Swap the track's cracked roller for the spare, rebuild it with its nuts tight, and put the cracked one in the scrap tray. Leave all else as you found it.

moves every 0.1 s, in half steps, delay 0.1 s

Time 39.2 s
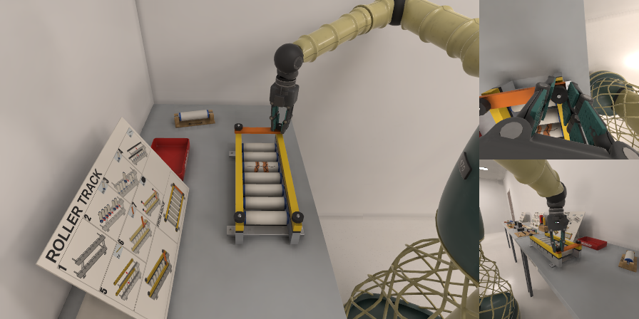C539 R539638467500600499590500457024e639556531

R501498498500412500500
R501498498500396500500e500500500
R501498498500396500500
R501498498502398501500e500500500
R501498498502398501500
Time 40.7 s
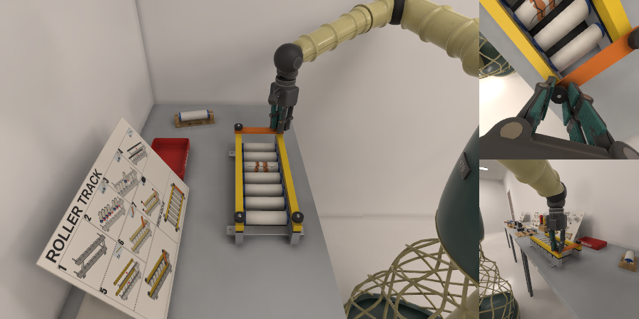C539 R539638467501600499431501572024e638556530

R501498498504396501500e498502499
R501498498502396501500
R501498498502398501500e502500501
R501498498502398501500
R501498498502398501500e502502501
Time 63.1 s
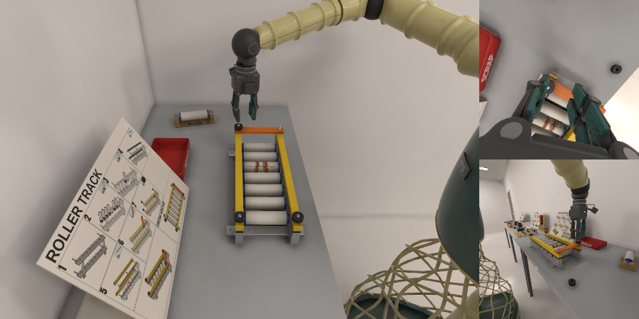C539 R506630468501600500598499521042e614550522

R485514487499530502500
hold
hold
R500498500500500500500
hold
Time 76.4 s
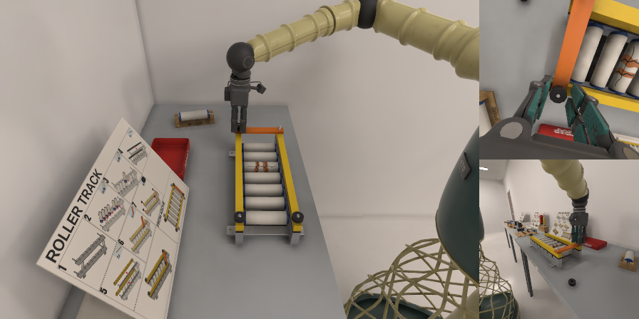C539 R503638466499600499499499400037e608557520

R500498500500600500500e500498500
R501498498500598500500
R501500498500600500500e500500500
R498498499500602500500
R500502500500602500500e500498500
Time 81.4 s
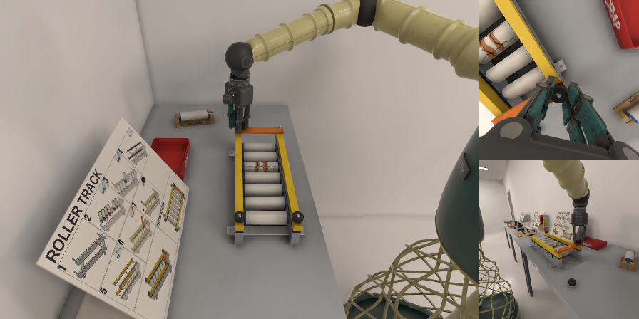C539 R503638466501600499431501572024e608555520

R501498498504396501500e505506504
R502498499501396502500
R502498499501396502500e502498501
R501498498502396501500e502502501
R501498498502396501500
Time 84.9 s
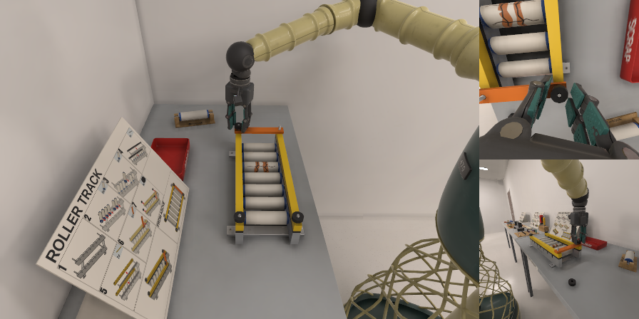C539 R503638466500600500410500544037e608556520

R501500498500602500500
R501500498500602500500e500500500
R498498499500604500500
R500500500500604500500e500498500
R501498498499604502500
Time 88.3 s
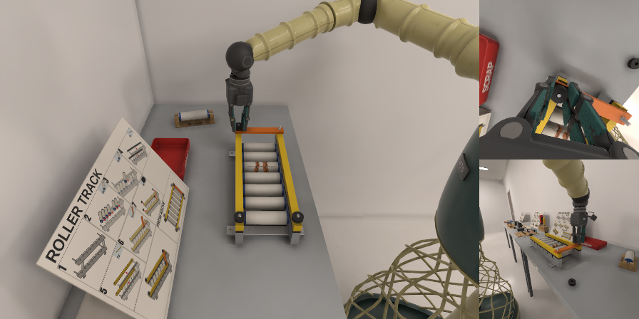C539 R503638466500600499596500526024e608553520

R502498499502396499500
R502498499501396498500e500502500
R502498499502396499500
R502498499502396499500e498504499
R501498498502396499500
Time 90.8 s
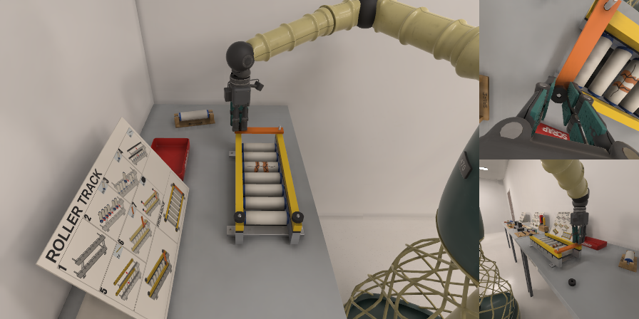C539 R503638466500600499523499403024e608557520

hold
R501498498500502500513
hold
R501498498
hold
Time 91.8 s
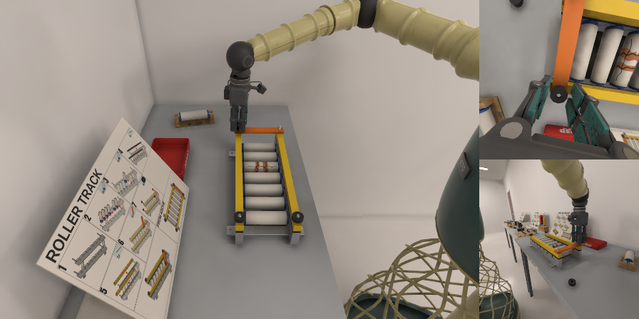C539 R503637466500600500489500401037e608557520

R500500500499598502500
R500500500500598500500e500500500
R499498498500600500500
R501500498500604500500e498502499
R500498500500604500500
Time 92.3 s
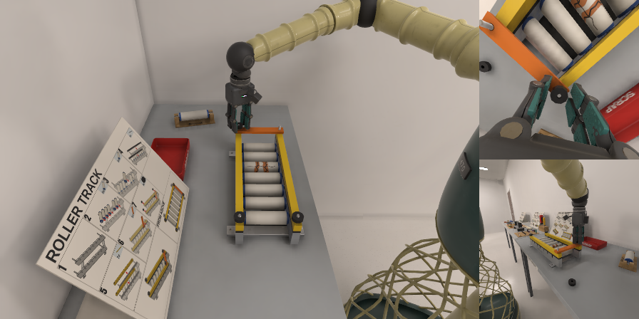C539 R503637466500600501409500458037e608556520

R502502501498604499500e500500500
R499498498499602502500
R501500498500604500500e500500500
R501498498500604500500
R500500500500604500500e500500500
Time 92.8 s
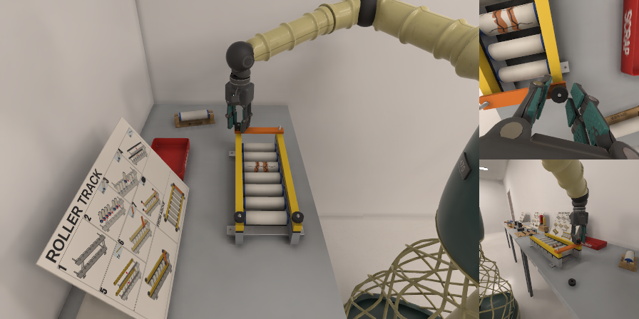C539 R503637466500600500415500553037e608555520

R500500500500602500500
R501500498500602500500e500500500
R499498498499604502500
R499498498499604502500e500498500
R501498498498602499500
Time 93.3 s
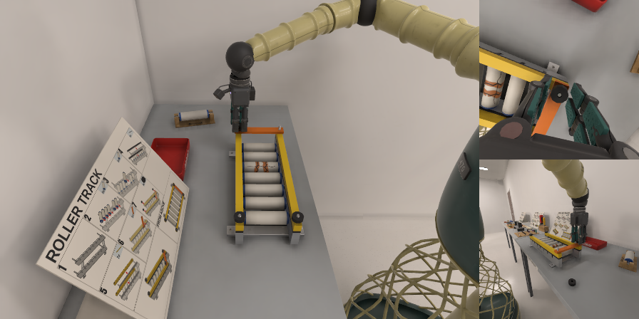C539 R503638466500600500496500600037e608555520

R500500500498604499500e500498500
R500500500500604500500e500500500
R501500498500602500500
R501498498499604502500e502496501
R501498498500604500500
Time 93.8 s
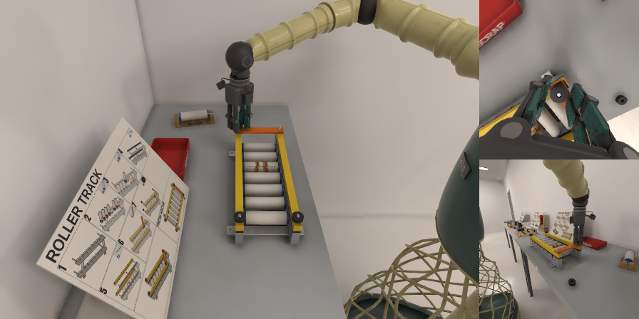C539 R503638466500600500581500559037e607553520

R501500498500604500500e500500500
R498498499500604500500
R500500500498602499500e502498501
R501498498499598502500
R501500498499564502500e500500500
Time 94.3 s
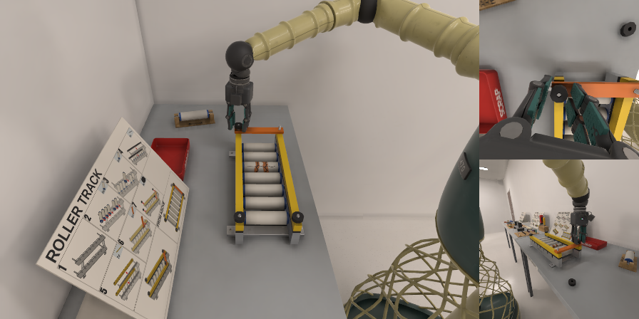C539 R503638466500600499594499466037e607552520

R500498500500524500500
R500500500
R501500498500500500463
hold
hold
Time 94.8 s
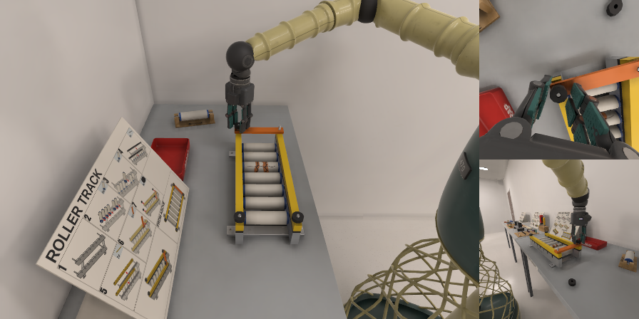C539 R503638466500600499585500448033e608552520

hold
hold
hold
R501498498500456500500e498504499
R501498498500412500500
R501498498500398500500e498504499
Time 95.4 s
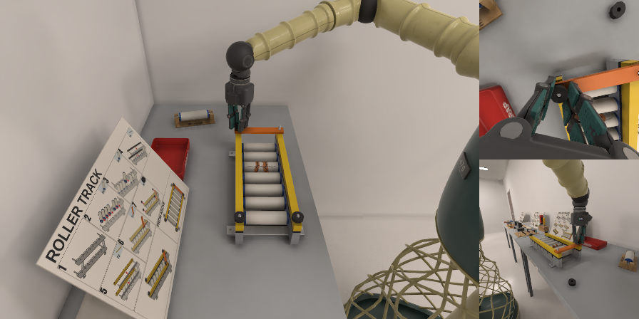C539 R503638466500600499587500451024e608553520

R501498498502398499500e498506499
R501498498502396501500e498506499
R501498498502398501500e498504499
R502498499502398501500e498504499
R502498499502396501500
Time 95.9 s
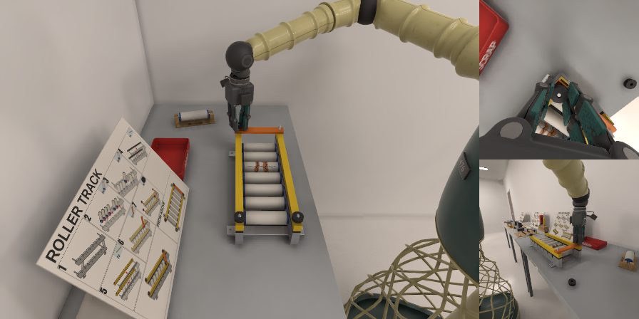C539 R503638466500600499590500544024e608554520

R501498498502396499500e498504499
R501498498502398499500
R501498498502398501500e498504499
R501498498502398501500
R502498499502396501500e498506499
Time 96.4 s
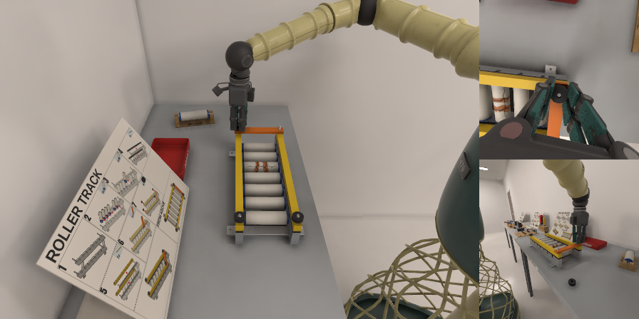C539 R503638466500600499505500600024e608555520

R501498498502396501500
R501498498502398501500e500500500
R501498498502398501500e500502500
R501498498502398501500e500504500
R502498499502398501500
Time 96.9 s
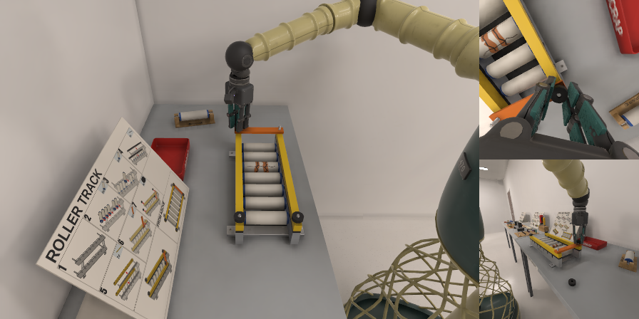C539 R503637466501600500420501560024e608555520

R502498499502396501500e505506504
R501500498501396502500
R501500498501398502500e502500501
R501500498501398502500e502502501
R501500498502398501500e505508504
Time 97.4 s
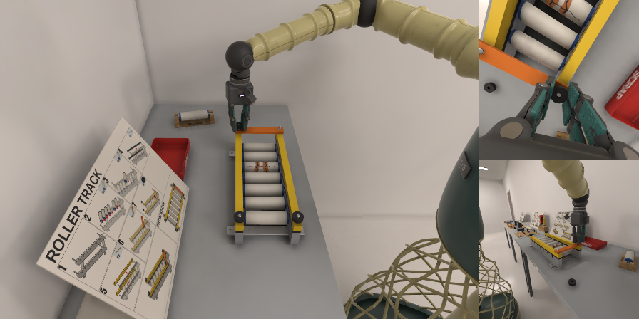C539 R503637466500600500405500467024e608556520

R501498498500404500500
R501494498500440500500
R501490498
R501490498
hold
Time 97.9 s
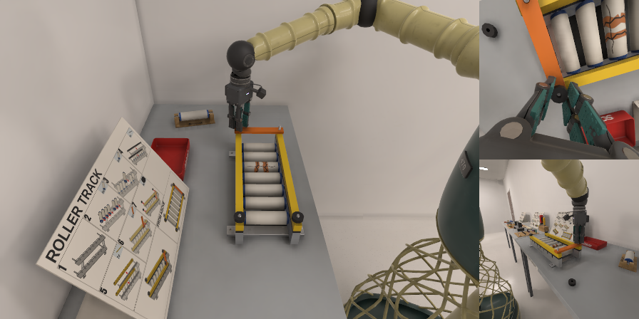C539 R503637466499600500445500416024e609556520

hold
hold
R501474498e504498501
R500450500500504500500
R493444509500524500500
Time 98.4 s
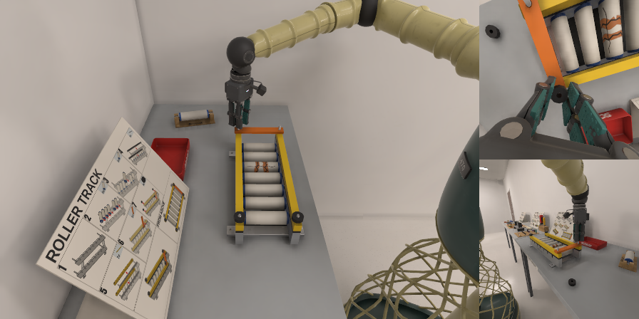C539 R503634466499600500445499417024e609555521

R482454518501548498500
R467476528499566498500e484490491
R458498538500578500500e478502490
R457514542500582500500e476508489
R459522540501582502500e478506490
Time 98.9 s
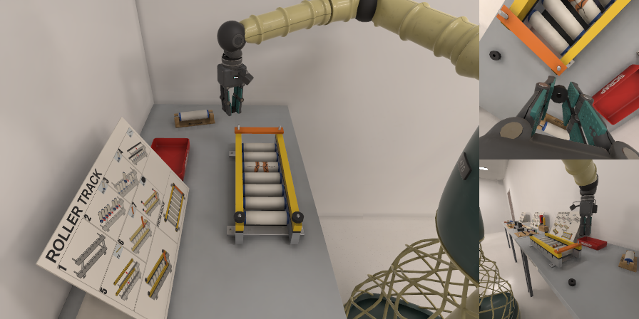C539 R496625472500600500412500452024e607551519

R465532536501584502500e476510489
R469542529502582501500e476516489
R475550524500582500500e476520489
R478554521501584502500e483526493
R485560515501584502500
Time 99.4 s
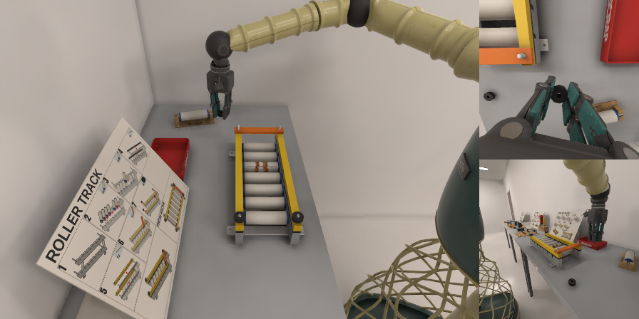C539 R486636482501600500407501536024e600555516

R489560509499582502500
R492562506499582502500e487528494
R495560503500580500500e491530495
R499558502500560500500e493526496
R500552500502538501500e493520496
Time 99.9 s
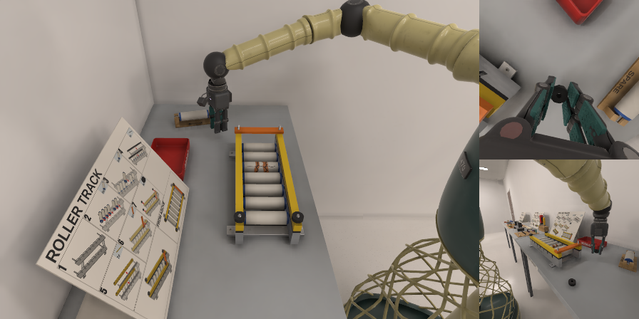C539 R484652484501600500452500588024e596562514

R501546498502518501500e493518496
R501536498e497516497
R501520498
hold
hold
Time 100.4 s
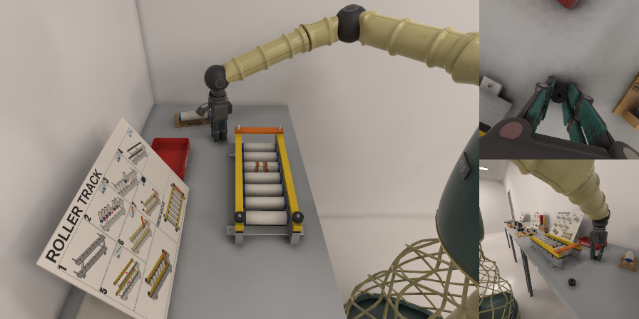C539 R484662484501600501468500595024e594567513

R500502500500500500518
hold
hold
hold
hold
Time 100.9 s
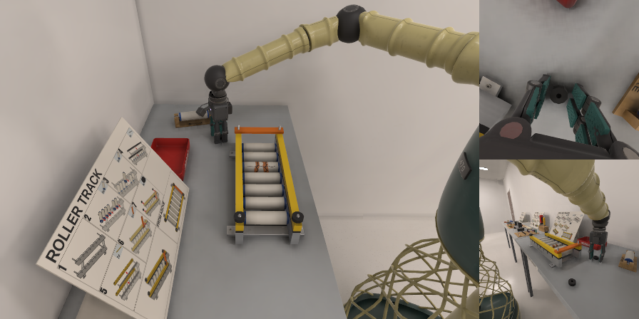C539 R484663484500600500468500595042e594567513

hold
R501476498
R501448498500502500500
R508424494500506500500e514464508
R518416488500510500500e523462513
R532416482500512500500e534462518
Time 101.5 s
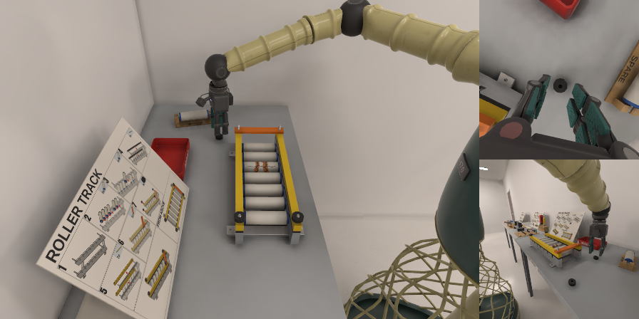C539 R484653484500600501470500595042e596562514

R546420476498514499500e545464523
R563438468499514498500e551472525
R574450465501514498500e554472523
R580468458500516500500e559482525
R585478456498516499500e556488522
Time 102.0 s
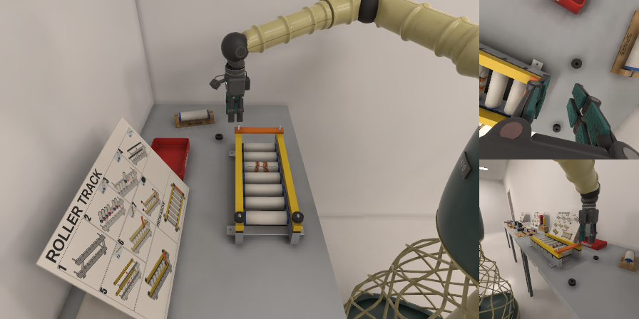C539 R501634476500600501484499599042e609552520

R582488459499514498500e549488518
R575500461499514498500e545500517
R556510470499512498500
R538518482499510498500
R519516491
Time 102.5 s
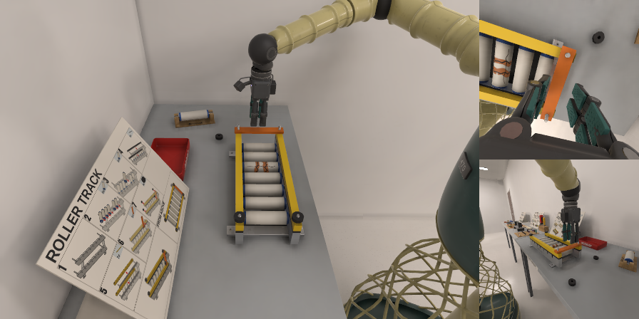C539 R520633467500600501496499600042e622551526

hold
hold
hold
R499498498
hold
hold
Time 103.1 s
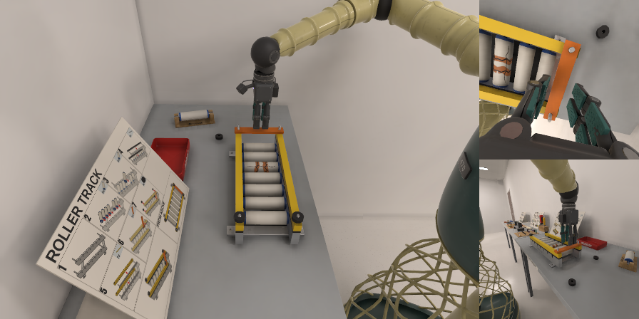C539 R521634467501600500498500600042e623551526

R498500499
hold
R499500498
hold
R501502498
R498516499
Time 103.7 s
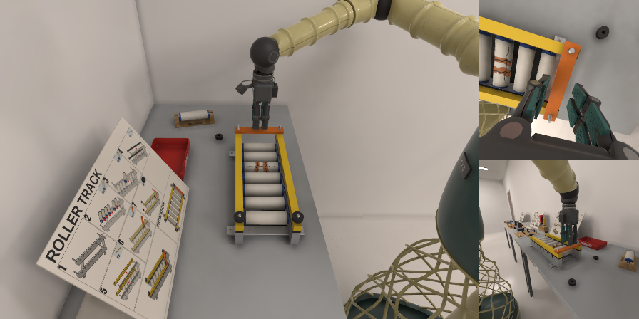C539 R521634467501600500498500600042e623551526

R496532499
R497536497
R501528498e499518502
R500512500e503514503
R500502500e500502500
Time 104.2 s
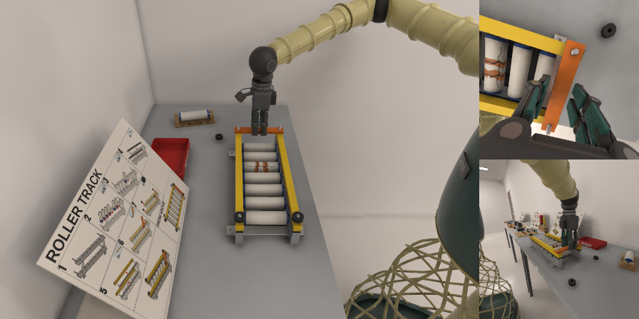C539 R520641466501600500498500600043e621554525

hold
R501500498500500500460
R500498500500500500460
R500498500500500500460
R501500498
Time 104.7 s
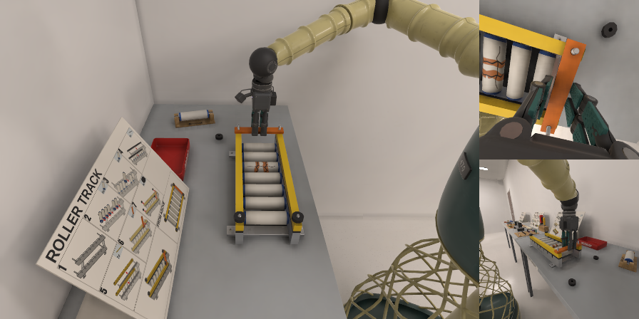C539 R520641466501600500498500600027e621554526

hold
hold
R501484498
R501470498
R501458498
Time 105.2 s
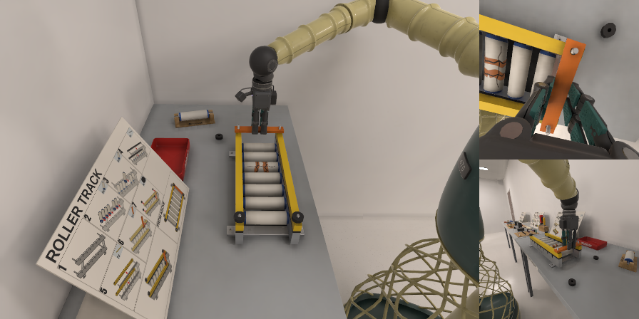C539 R520640466501600500498500600027e621554526

R501458498e508490502
R499472498e504496501
hold
hold
R500498500
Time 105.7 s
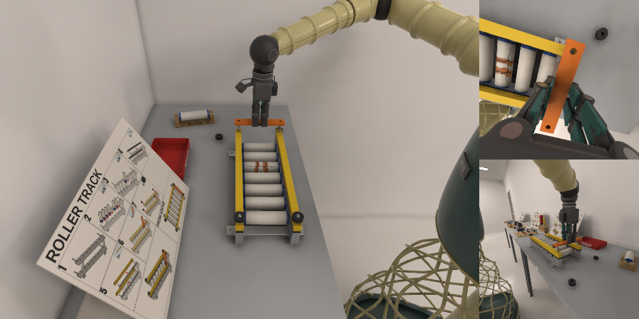C539 R520633466501600500498500600027e622551526

hold
hold
hold
R502500501
hold
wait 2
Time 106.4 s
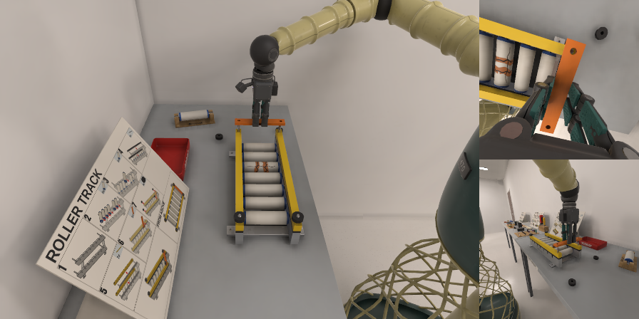C539 R521633467501600500498500600027e623551526

R499490518
R501488542
R502514561
R500550566e521524508
R499580554e512538508
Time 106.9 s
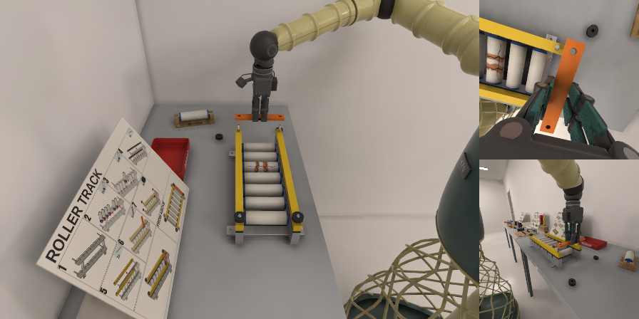C539 R521633475501600500498500600027e626551527

R498594535e501540504
R499592516e492532500
R503588505e488530497
R502566501e492526500
R500544500e494522500
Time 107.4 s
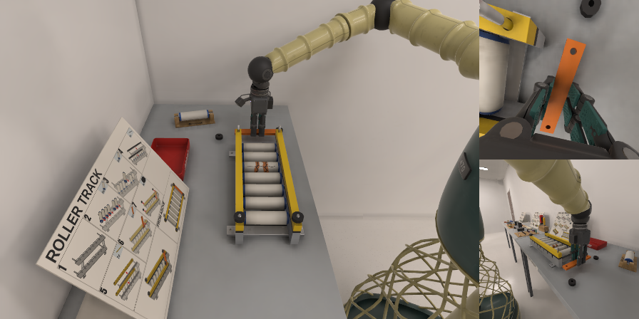C539 R520654483501600500498500600027e626561527

R501522498
R502510494502498501500
hold
hold
R500500500500500500515
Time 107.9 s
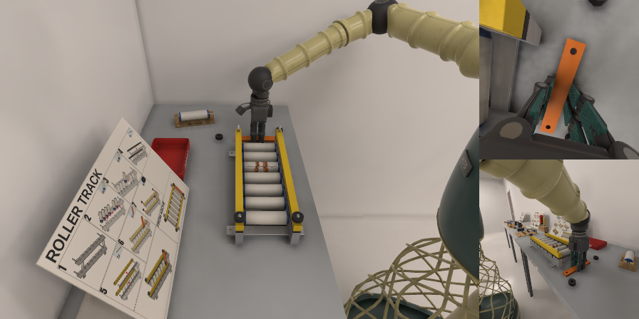C539 R520663483501600501497499600027e625563527

hold
hold
R499500498
hold
hold
R501474498500502500500
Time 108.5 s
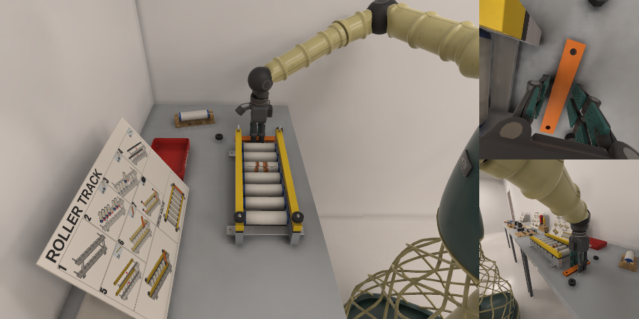C539 R520663483501600500497500600042e624563527

R500446494500504500500
R498424479500510500500e508476502
R494420461500514500500
R490424441500516500500
R488436424500518500500
